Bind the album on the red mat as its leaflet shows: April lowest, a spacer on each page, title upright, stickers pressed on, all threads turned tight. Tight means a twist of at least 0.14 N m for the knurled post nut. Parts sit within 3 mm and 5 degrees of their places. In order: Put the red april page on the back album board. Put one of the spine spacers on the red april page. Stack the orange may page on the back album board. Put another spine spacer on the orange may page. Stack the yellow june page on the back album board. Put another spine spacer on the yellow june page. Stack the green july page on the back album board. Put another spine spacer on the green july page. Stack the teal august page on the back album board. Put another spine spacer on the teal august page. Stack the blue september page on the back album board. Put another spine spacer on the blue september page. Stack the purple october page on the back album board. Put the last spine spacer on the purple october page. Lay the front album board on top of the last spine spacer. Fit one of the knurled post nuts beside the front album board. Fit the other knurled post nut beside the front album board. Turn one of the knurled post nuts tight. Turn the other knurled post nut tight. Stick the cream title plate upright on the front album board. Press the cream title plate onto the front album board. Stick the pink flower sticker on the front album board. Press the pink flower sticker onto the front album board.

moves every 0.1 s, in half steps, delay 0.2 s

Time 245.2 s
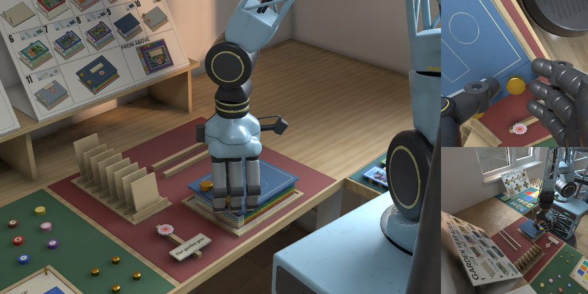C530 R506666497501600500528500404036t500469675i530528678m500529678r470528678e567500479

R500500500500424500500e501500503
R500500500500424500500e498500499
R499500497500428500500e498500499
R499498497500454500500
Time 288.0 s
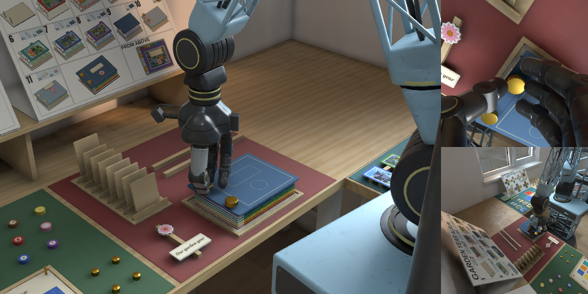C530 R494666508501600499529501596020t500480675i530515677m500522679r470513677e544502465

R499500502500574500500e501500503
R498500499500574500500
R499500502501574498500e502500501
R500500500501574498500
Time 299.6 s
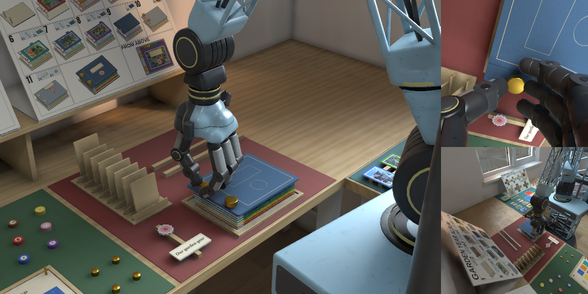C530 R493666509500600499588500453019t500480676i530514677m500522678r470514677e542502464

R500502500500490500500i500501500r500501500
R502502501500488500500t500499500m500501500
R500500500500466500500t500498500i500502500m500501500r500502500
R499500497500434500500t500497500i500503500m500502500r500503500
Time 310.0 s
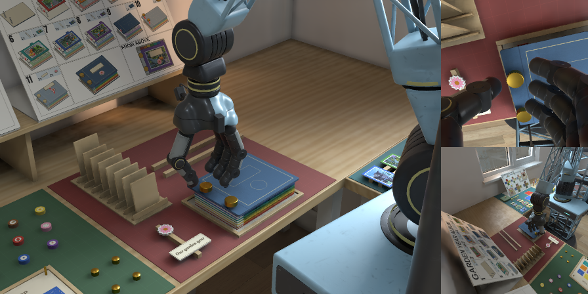C530 R494662508500600499586500550036t500470676i530527678m500529678r470527678e546501462

Rt500459506i500555502m500539505r500555502
Rt500445500i500580485m500548500r500580485
Rt500452496i500565481m500545495r500565481
Rt500471494i500536483r500536483
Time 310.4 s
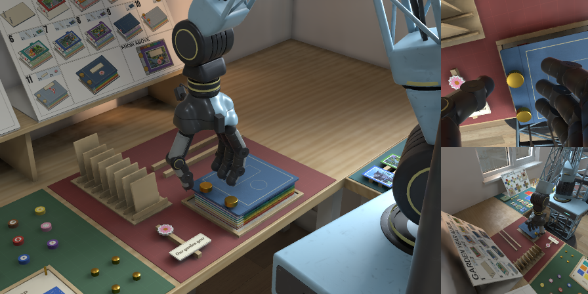C530 R494662508501600499586500550067t500455680i530551683m500545683r470551683e546501462

Rt500486495i500516489r500516489
Ri500511492r500511491
Rr500509493
R500484500500498500500t500501499i500507495m500497500r500507495
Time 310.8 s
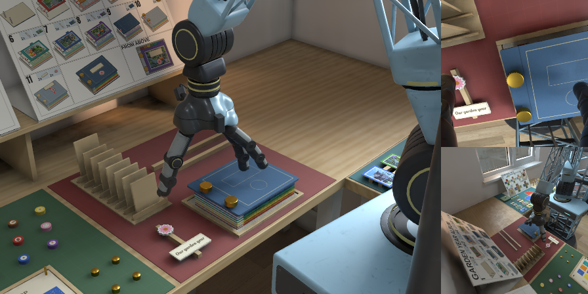C530 R494662508501600499586500550153t500410677i530616663m500590678r470616663e546501462

R500452500500494500500t500506500m500493500e543486491
R500418500501488498500t500509500m500490500e571478479
R502398501501484498500t500511500m500490500
R498388499503482499500t500510500m500490500
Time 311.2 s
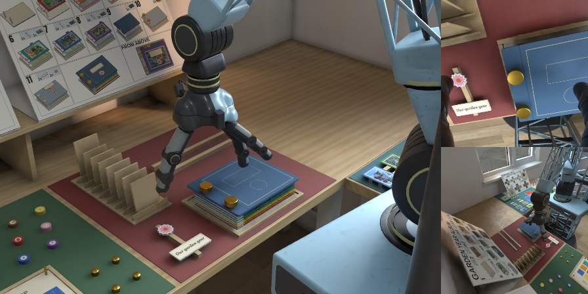C530 R493656508501600500585500553149t500412676i530624657m500585679r470625656e554498460

R499382497503480497500t500508500m500490500
R500388500504472495500t500507499m500490499
R500400500505458493500t500506499m500490499
R500428500505448493500t500507500m500489500
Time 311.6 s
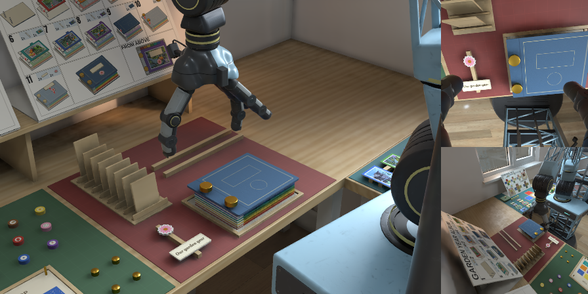C530 R494633508501600502577497563125t500423677i530623658m500572679r470625657e570495452

R500464500506440492500t500507500m500489500
R500512500506442492500t500508500m500488500
R500554500507450494500t500509500m500488500
R503582499506466496500t500509500m500489500
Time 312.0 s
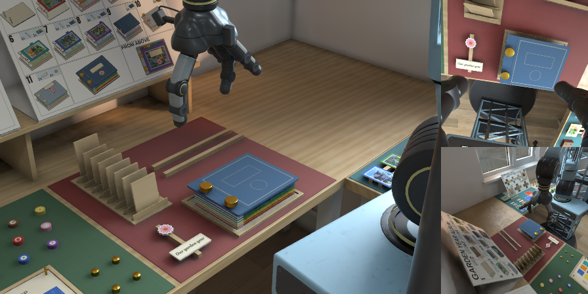C530 R494621509504600508548491587105t500431676i530623658m500559678r470625657e574494449

R500592500503482499500t500509500m500489500
R498596499t500509500m500488500
R500596500t500509500m500488500
R501596498t500509500m500488500
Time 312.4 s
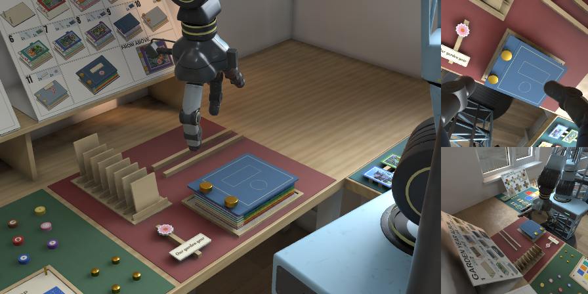C530 R494637509504599511528488595082t500440676i530623658m500545678r470625657e564496454

R503596499t500509500m500488500
R502586501t500510500m500495500
R502570501t500511500m500495500
R500550500t500512500
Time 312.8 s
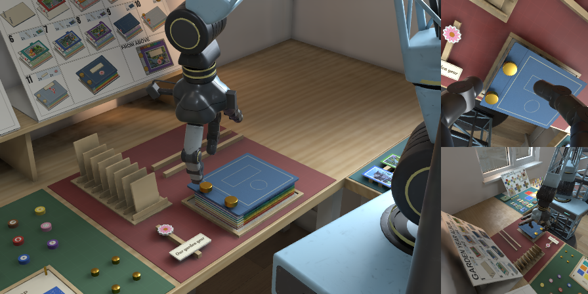C530 R494657508504599511529488595058t500450676i530623658m500531678r470625657e550499461

R501536498t500512500
R500522500t500512500
Rt500503499i500501499m500494499r500499501
Rt500510497i500498502m500482495r500496503
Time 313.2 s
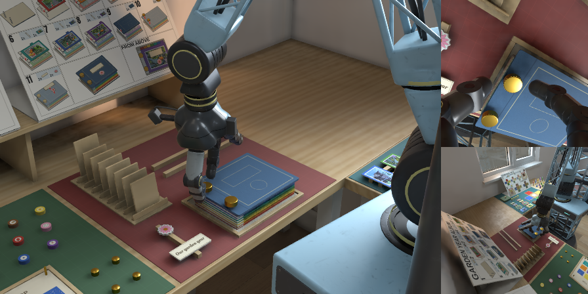C530 R494666508504599511529488595044t500461676i530623658m500528678r470625657e544502463

Rt500503499i500501499m500501500r500500499
Rt500505499m500499499r500501499
Rt500498501m500505502
Rt500501501m500503501
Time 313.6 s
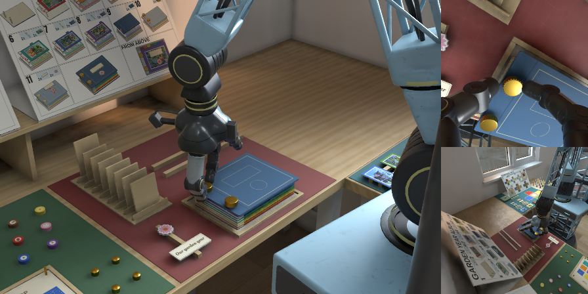C530 R494667508504599511529488595028t500470675i530622659m500521676r470622659e543502464

R500500500500502500500t500505501
R500500500500504500500t500509501i500502498
R500500500500506500500t500511500
R500500500500506500500t500500499m500498500
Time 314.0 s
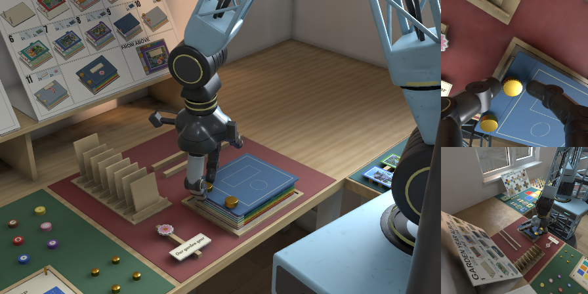C530 R494667508504599511530488595029t500473676i530622659m500525678r470625657e543502464

R502500501500506500500t500505497i500500499m500487496r500496503
R501500503500508500500t500514493i500497502m500474490r500493506
R500500500500514500500t500523489i500494504m500464482r500493506
R498498499500518500500t500523490i500494504m500468484r500492506
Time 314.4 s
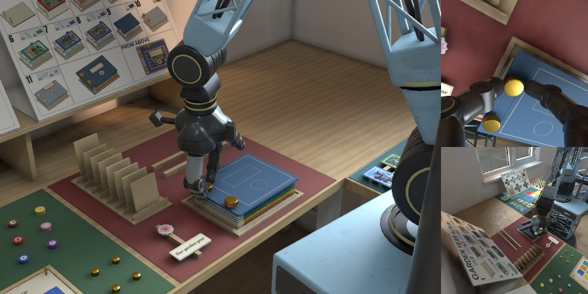C530 R494667508505599511535488593020t500476675i530618663m500519676r470621660e543502464

R498498499500520500500t500525490i500496503m500467484r500492506
R499498502500520500500t500524490i500499501r500492506e500500504
R499498502500520500500i500501500r500492505
R501498503500520500500m500466483r500492505
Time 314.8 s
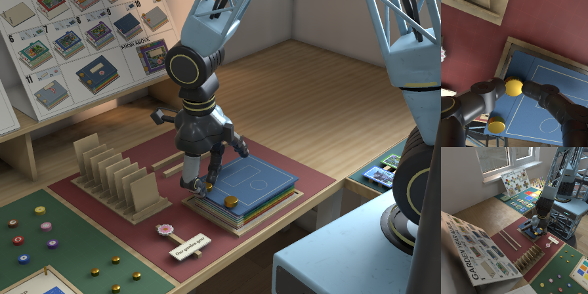C530 R494667508506599510545488588018t500477674i530608670m500519676r470613666e542502463

R500498500500520500500r500492505
R500498500500520500500i500497502r500492504
R500498500500520500500
R500498500500520500500e501500507
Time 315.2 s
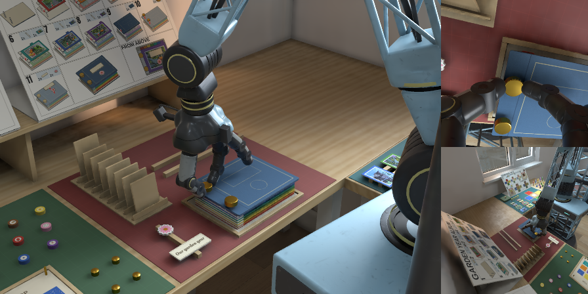C530 R494667508508599509558488580018t500477675i530608670m500519676r470603673e541503463

R500498500500520500500r500495502
R499498502500516500500
R500498500500512500500
R500498500500508500500
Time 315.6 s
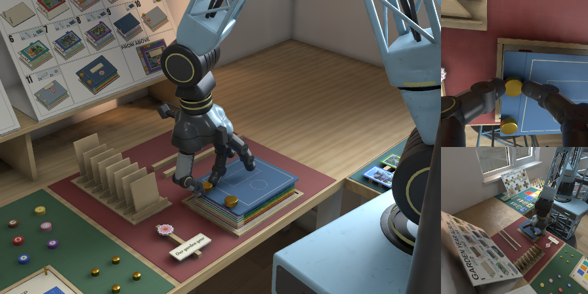C530 R494667508509599509568488572018t500478675i530605672m500519676r470596675e540503464

R500498500499508502500
R500498500499508502500
R500498500500508500500
R500498500500508500500
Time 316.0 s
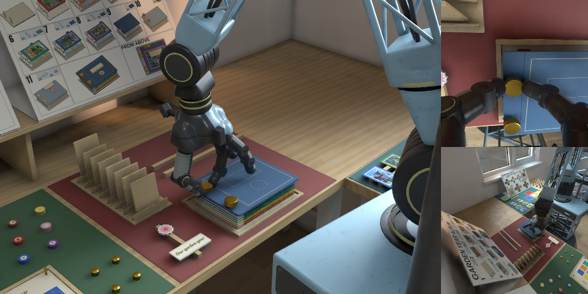C530 R494667508509599508572488569018t500477675i530605672m500519676r470595676e540503464

R500498500500508500500
R502498501500508500500
R500500500500500500500
hold
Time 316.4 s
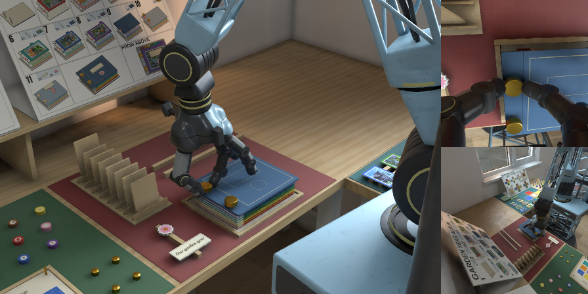C530 R494667508509599508574488566018t500477675i530605672m500519676r470595676e540503464

hold
hold
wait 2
R500498500500512500500
R500498500500520500500
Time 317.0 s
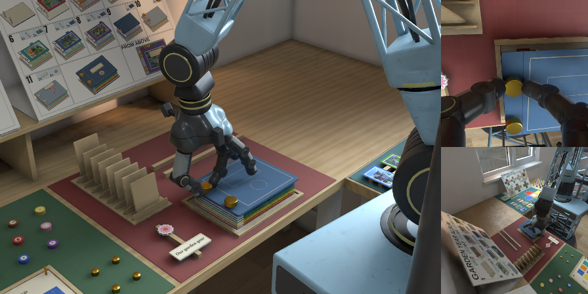C530 R494667508509599508574488566018t500478675i530605672m500519676r470595676e539503464

R500498500500518500500
hold
hold
hold
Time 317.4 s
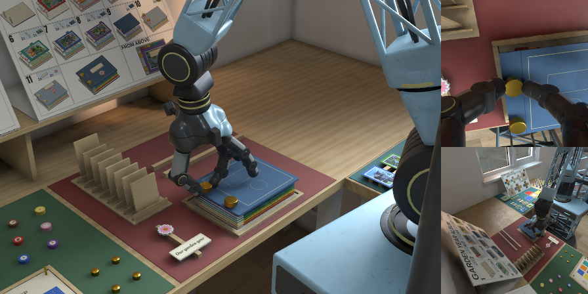C530 R494667508510599507580488559018t500477675i530605672m500519676r470595676e539503464

hold
hold
R500496500
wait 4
Rt500521491i500501499m500469485
Rt500510497i500501500m500485495
Rt500499500m500499500
Rm500501500
Ri500499501
Rt500500499m500500499
Rt500499499m500501499
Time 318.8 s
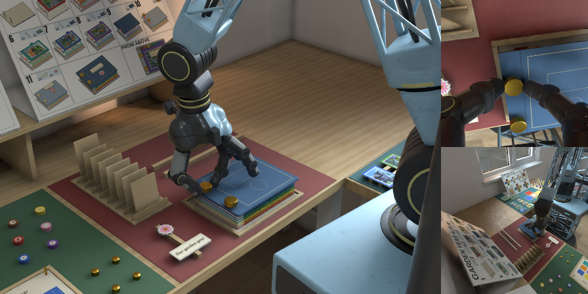C530 R494667508510599507580488559022t500475675i530606671m500520677r470595676e539503464

Rt500497499i500499500m500502499
Rt500497500
Rt500498500m500501500
Rt500499501i500511493m500503501r500514493
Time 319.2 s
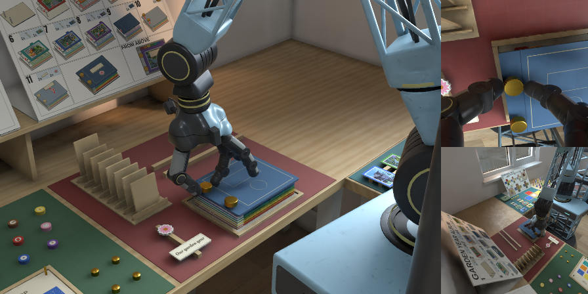C530 R494667508510599507580488559025t500474674i530605672m500522676r470595676e539503464

R507486494500490500500t500498501i500521486m500504502r500520489
R515468487500478500500i500518488r500522486
R527468475500462500500i500509493r500515489
R536484463500450500500i500506495r500511491
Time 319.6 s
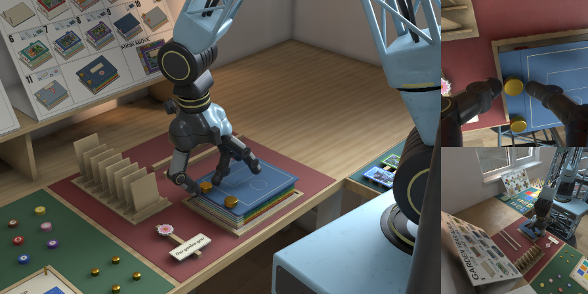C530 R494665508510599507577488562031t500472675i530613667m500525677r470610669e543502462

R542498460500440500500i500507494m500501500
R543500458500438500500r500504496
R535504465498448499500i500504496r500502498
R527512475498462499500
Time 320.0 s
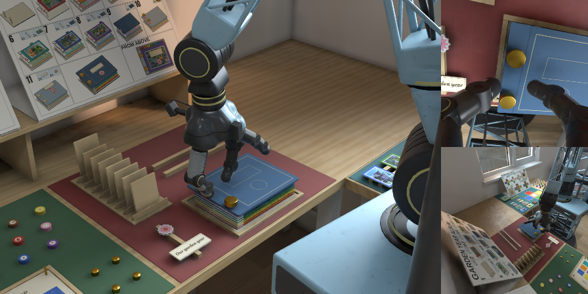C530 R502662501506599511550488586033t500471675i530622660m500527678r470623658e554498458

R515520485500478500500
R507522494500492500500r500501500
R501518498
hold
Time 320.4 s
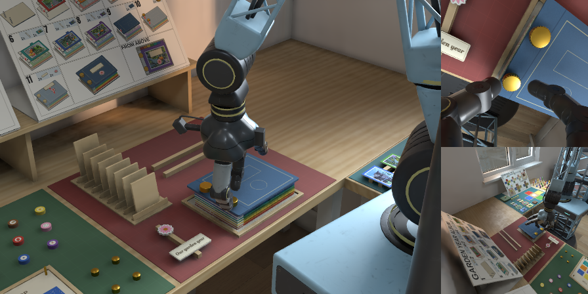C530 R506664496504599512528488595033t500471675i530624657m500527678r470624657e556497457

hold
hold
hold
hold
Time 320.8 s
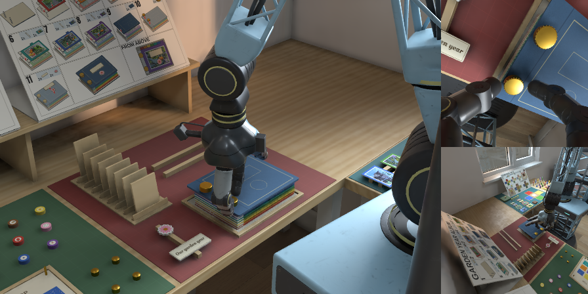C530 R506667496504599511528488595033t500471675i530625657m500527678r470625657e553498458

hold
hold
R499502502
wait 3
R501498498500502500500
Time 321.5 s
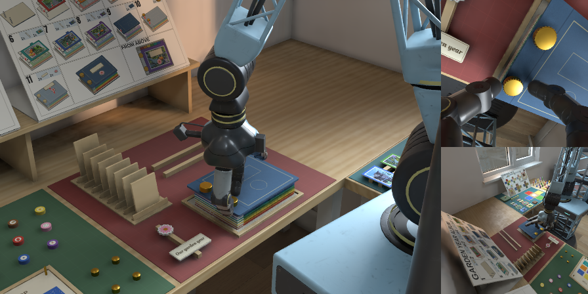C530 R506667496504599511528488595033t500471675i530625657m500527678r470625657e553498458

R500500500500504500500t500503500m500497500
R500500500500504500500t500506500m500493500
R500500500500504500500t500510500m500490500
R500498500500506500500t500504500m500496500
R502500501500506500500t500504498i500497502m500493497r500498501
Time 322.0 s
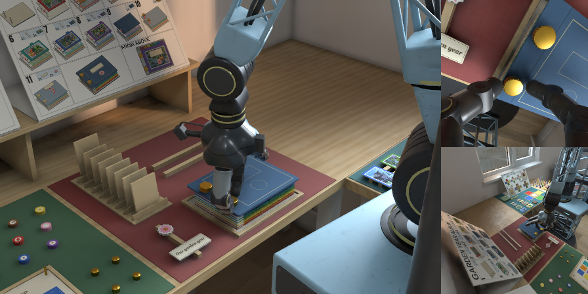C530 R506667496504599511531488594023t500475676i530625657m500522678r470625657e553498458

R502500501500510500500t500513494i500494505m500479490r500495504
R500500500500516500500t500523489i500493506m500466482r500492507
R500498500500520500500t500524490i500492506m500467483r500493506
R500498500500520500500t500525490i500492506m500466483r500494504
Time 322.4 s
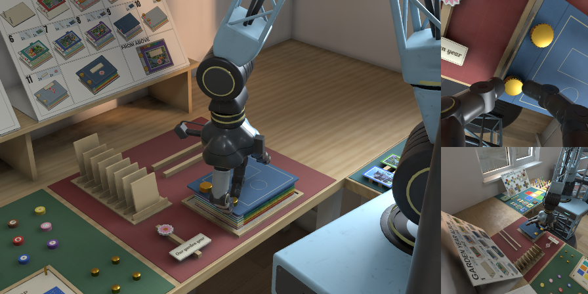C530 R506667496505599511538488592019t500477675i530620661m500519676r470617664e552498458

R500498500500520500500i500492506r500494504
R499500502500520500500t500524490i500492505m500466483r500495503
R499500502500520500500i500492505r500493504e500500509
R499500502500520500500i500492505r500493504
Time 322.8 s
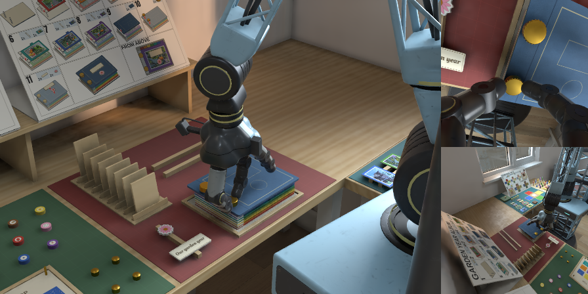C530 R506667496507599510550488586018t500478675i530610668m500519676r470610669e551499458

R499498502500520500500i500492505r500493504
R500500500500518500500i500492504r500493504
R500500500500516500500i500492504
R500500500500512500500
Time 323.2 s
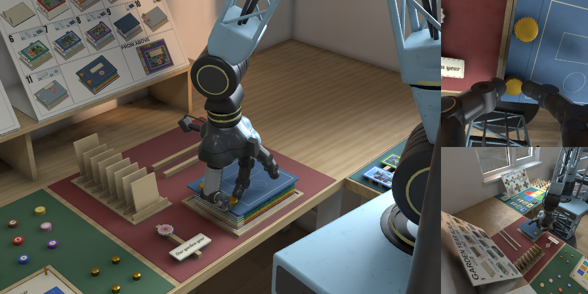C530 R506667496508599509561488578018t500478675i530601673m500519676r470602673e551499459

R500500500500508500500
R500500500499506502500
R499500502500508500500
R499500502500508500500
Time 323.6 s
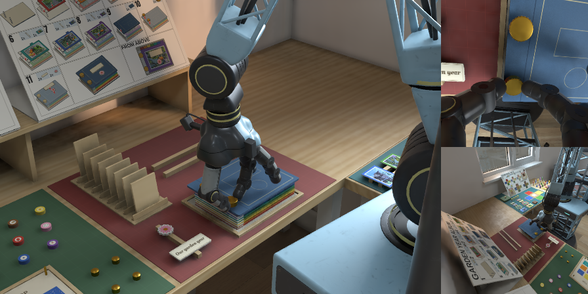C530 R506667496508599509566488574018t500478675i530596676m500519676r470599675e551499459

R500500500500498500500
hold
hold
R500500500500500500500
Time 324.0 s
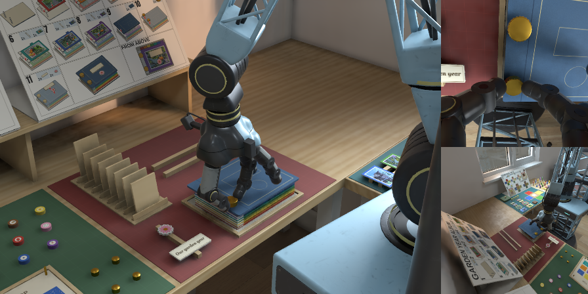C530 R506667496508599509566488574018t500478675i530595676m500519676r470599675e551499459

hold
R500500500500508500500
R500500500500524500500
R500500500500528500500
R500500500500518500500
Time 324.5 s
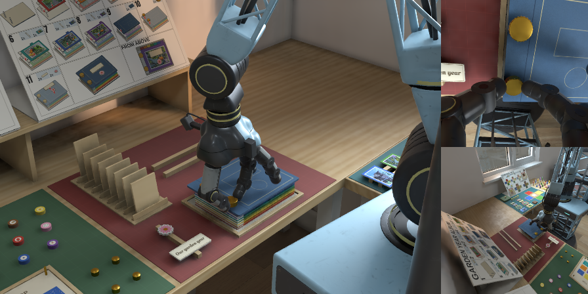C530 R506667496508599509567488574018t500478675i530595676m500519676r470599675e551499459

hold
hold
Rt500518492i500499500m500473488r500499500
Rt500506498i500499500m500490497
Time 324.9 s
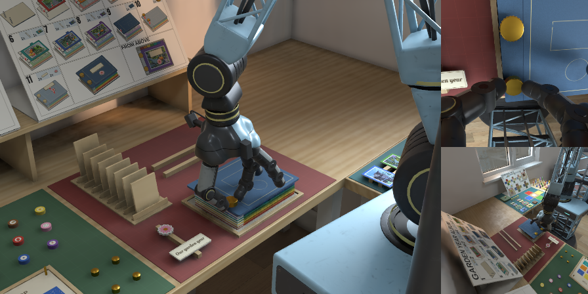C530 R506667496509599508575488565020t500477675i530595676m500520677r470598675e550499459

Rt500499500i500501500m500500501r500501500
Ri500501500m500501500r500501500
Rt500499500
Rm500500499
Rt500497500m500502499
Rt500496500m500503499
hold
Ri500508496m500503500r500507496
R500496500i500517491m500503501r500514491
